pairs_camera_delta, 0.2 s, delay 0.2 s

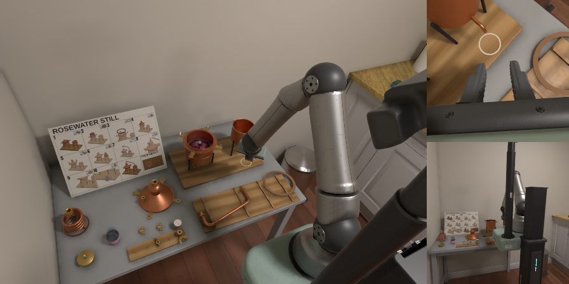R 165 53 1212, 11 24 96, 94 28 -18, 30. Base. Camera 1038, 9 -71 -70

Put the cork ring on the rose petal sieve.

position x=+67 y=+62 z=+52 rotation rx=-3.3 ry=+8.9 rz=+6.6 | base forward=+0 left=+0 turn_left=+0.0
